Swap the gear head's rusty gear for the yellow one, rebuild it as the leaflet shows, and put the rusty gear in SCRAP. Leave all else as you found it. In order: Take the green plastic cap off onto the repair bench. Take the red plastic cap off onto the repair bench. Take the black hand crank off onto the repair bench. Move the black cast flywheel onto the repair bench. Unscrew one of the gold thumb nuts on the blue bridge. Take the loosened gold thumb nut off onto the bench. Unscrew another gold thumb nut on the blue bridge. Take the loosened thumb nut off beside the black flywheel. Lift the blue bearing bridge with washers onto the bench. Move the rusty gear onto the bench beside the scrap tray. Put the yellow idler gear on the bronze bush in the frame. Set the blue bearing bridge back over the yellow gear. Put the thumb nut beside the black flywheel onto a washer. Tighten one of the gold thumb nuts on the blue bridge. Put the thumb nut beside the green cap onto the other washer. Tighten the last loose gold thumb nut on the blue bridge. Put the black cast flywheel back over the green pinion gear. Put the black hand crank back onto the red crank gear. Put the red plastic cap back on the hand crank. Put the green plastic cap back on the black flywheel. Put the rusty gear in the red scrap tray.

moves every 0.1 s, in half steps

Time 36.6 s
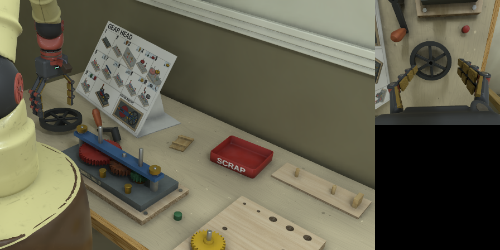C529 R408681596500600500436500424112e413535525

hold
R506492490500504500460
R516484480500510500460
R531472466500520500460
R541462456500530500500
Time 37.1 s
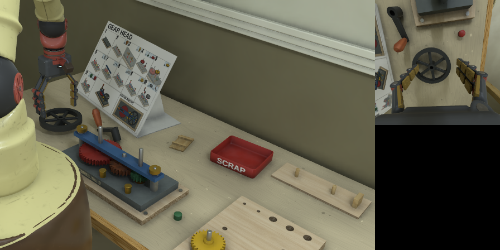C529 R412677591500600500427500431102e415531522

R550456448500536500460
R551456445500538500460
R553456445500538500460
R552456447498538500460
R551456445498538498467
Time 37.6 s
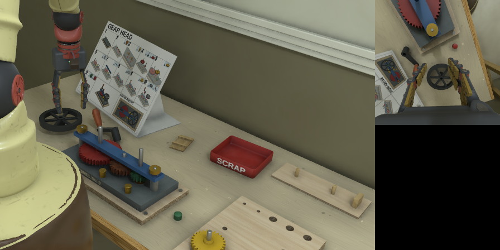C529 R426666577500600501408500462057e423518511

R553456445498538498500
R553454445500538498500
R553454445500538500500
R553456445498538500500
R553456445498538498500
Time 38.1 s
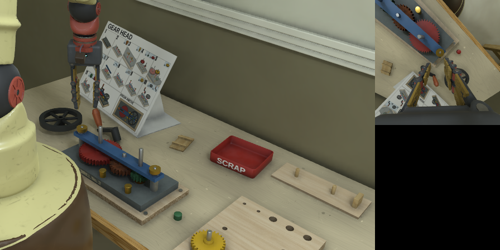C529 R441655562500600501400500497038e430506497

R551456445498538498500
R551456445498538498500
R553456445498538500500
R555456445500538500500
R555458445500538498500
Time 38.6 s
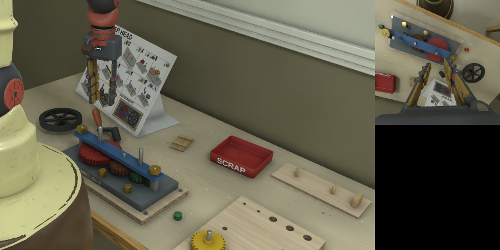C529 R455644548500600501406499533038e435497483

R555460445498538498500
R555462445498538498500
R557466442498538498500
R558472440498538500500e516482470
R560476439498538500500
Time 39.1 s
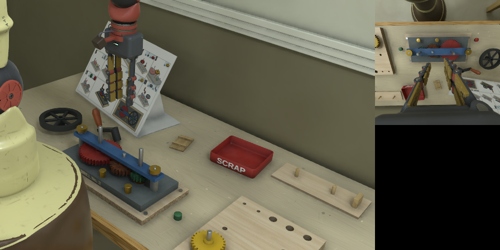C529 R471635533499600501424499565038e438491470

R560484439498538498500
R560496437498538498500
R558508438500538498500
R556520440500538498500
R552538447498536498500
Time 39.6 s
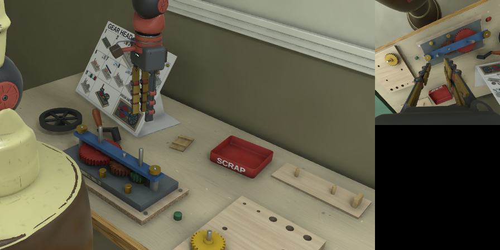C529 R486638517499600501452499588038e443490463

R543554455498536498500
R533568466500538498500
R523574474500538498500
R515574482500536498500
R508570488500532498500
